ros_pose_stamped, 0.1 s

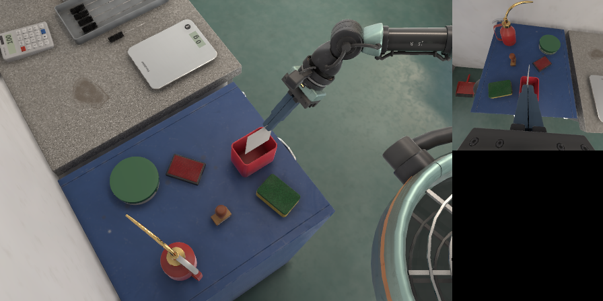R 527 171 205, 3 59 -81, 100 -1 3, 0. Camera 235 485 1020, 33 -22 -92, -55 -83 0
pose: {position: {x: 0.5269, y: 0.1706, z: 0.2054}, orientation: {x: -0.673, y: -0.671, z: -0.230, w: 0.210}}
gripper: {position: 0.0000}

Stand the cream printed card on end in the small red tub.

pose: {position: {x: 0.5269, y: 0.1705, z: 0.1974}, orientation: {x: -0.673, y: -0.671, z: -0.231, w: 0.209}}
